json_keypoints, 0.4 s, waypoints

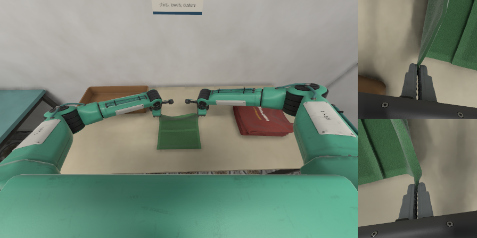R 637 -139 922, 22 0 -97, 97 2 22, 3. L 632 136 919, 22 1 -98, -98 -2 -22, 4. Base. Head 0 55. Camera 129 0 1583, 57 0 -82, 0 -100 0
{"right": {"points": [610.3, -139.0, 1039.1, 625.9, -139.3, 919.5, 648.5, -138.8, 924.7]}, "left": {"points": [606.2, 135.4, 1035.8, 620.5, 136.2, 916.0, 643.7, 136.6, 921.2]}, "base": [0.0, 0.0, 0.000], "head": [0.001, 0.958]}

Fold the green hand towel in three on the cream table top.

{"right": {"points": [627.3, -139.1, 1028.1, 639.7, -139.3, 908.2, 662.8, -138.8, 912.9]}, "left": {"points": [624.1, 135.6, 1026.1, 635.2, 136.3, 906.0, 658.5, 136.7, 910.5]}, "base": [0.0, 0.2, 0.000]}
